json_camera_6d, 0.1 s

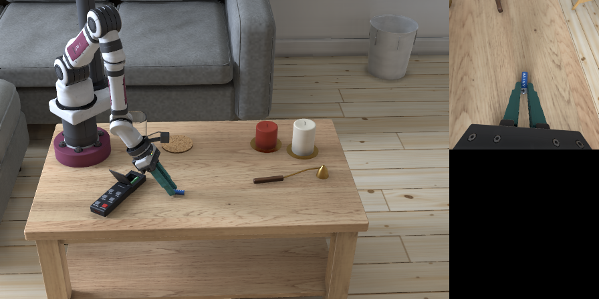R -150 111 1840, 52 74 44, -16 58 -80, 13. Camera 1147, 1 -83 -56
{"arm": {"position": [-0.150, 0.111, 1.840], "rotation": [0.843, -0.343, -0.415, -0.156, 0.583, -0.797], "gripper": 0.013}}

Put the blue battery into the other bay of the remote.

{"arm": {"position": [-0.149, 0.106, 1.837], "rotation": [0.840, -0.343, -0.421, -0.160, 0.584, -0.796], "gripper": 0.009}}
